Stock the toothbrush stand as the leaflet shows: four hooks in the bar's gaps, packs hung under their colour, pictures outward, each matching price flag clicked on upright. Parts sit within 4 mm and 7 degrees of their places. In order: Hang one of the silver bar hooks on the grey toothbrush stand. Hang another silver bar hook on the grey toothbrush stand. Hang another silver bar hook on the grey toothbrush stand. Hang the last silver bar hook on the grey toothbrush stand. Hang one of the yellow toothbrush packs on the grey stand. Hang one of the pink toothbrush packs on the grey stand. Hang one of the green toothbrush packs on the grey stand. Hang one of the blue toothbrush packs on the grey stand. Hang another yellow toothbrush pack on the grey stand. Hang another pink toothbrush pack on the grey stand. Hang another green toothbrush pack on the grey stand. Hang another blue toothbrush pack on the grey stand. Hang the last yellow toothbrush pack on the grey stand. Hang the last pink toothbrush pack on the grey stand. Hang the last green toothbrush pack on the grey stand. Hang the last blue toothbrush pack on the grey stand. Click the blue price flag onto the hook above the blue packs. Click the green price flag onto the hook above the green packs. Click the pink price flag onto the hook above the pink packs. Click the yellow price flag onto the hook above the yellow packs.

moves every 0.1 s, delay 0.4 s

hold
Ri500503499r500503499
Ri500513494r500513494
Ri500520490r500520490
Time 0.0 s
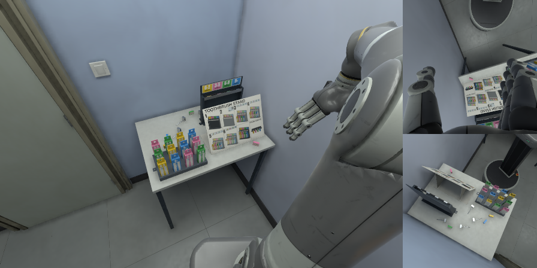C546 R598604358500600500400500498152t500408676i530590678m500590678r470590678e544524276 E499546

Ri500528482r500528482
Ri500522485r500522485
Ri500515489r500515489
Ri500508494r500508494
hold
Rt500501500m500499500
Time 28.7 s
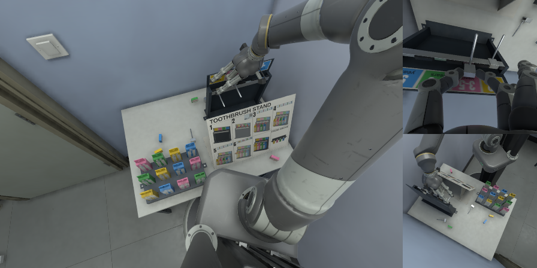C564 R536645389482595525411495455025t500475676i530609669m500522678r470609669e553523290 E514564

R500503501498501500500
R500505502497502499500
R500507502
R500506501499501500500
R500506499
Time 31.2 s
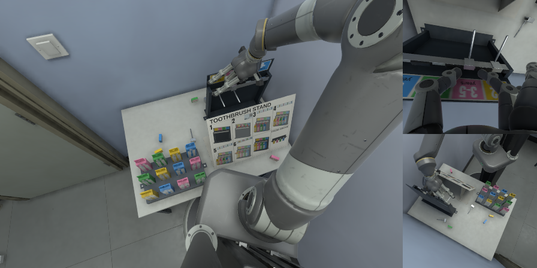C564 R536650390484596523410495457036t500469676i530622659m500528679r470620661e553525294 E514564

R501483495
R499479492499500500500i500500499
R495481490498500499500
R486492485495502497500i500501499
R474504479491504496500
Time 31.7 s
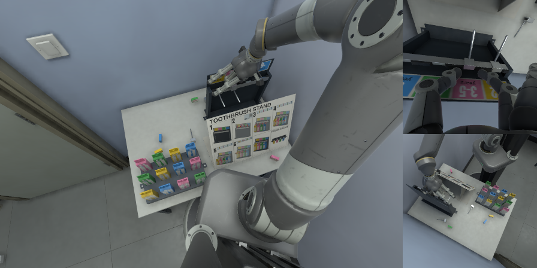C564 R536649389484596523410495457036t500469676i530624657m500528679r470624657e553525293 E514564

R463515473489505496500
R456523469488506495500
R454529467488507495500
R455533468488507496500
R458537469488506496500
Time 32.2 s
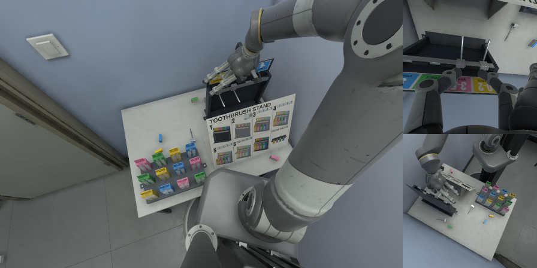C564 R529642382487598516408495460036t500469676i530625656m500528679r470624657e548522288 E514564

R460540469488506496500
R461542470488507496500
R463544471488506496500
R468546472488505496500
R474546475488505497500
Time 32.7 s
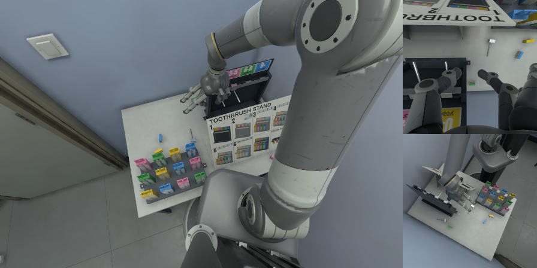C564 R506659364497600495404496473036t500469676i530625657m500529679r470625657e538527298 E514564

R483541481490503499500e483531530
R492534488493501502500e492526524
R498522494496500503500e500516515
R501511497498499503500
R500504499
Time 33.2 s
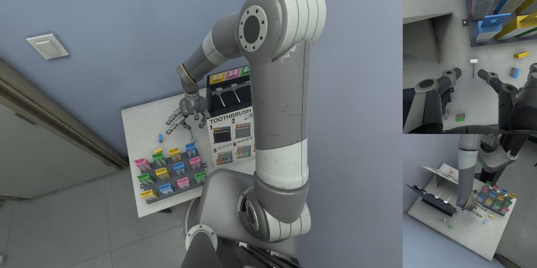C564 R487684347504596471401499486036t500469676i530625657m500529679r470625657e525542318 E514564

hold
hold
hold
hold
R501509501500501500500
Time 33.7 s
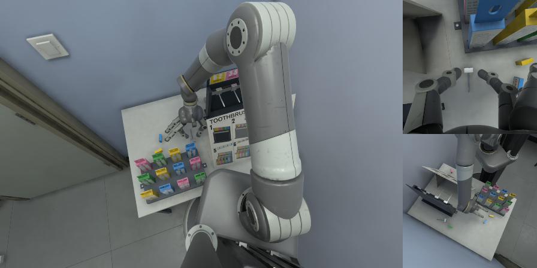C564 R485695344501593464401496486036t500469676i530625657m500529679r470625657e523551325 E514564

R501518502
R501521502
R500519502500501500500
R500517500
R500514500
R500508500
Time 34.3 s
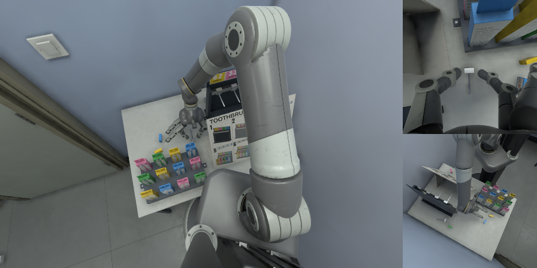C564 R485700344501593464401496487036t500469676i530625657m500529679r470625657e523554327 E514564

R500503499
hold
R500500500
hold
hold
